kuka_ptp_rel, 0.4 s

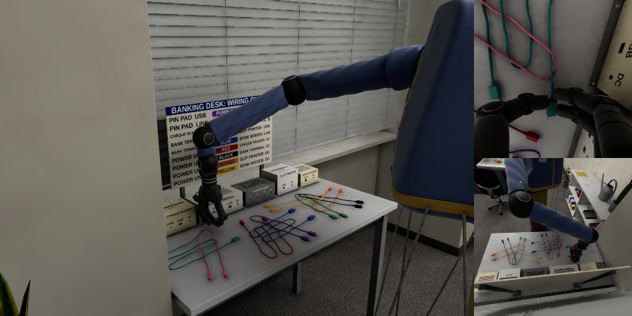R joints 78 19 -104 75 -73 -7 165, 829 -81 33, -2 -5 -100, 95 -32 0, 7, tips 0 -17 157, 15 8 160, -15 16 160. Torso joints 858. Camera 118 1081 721, 44 -85 -29, -89 -45 -2

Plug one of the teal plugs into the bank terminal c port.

PTP_REL {A1 0.16, A2 0.14, A3 0.11, A4 0.20, A5 -0.19, A6 0.05, A7 0.04}
GRIP(0.0)
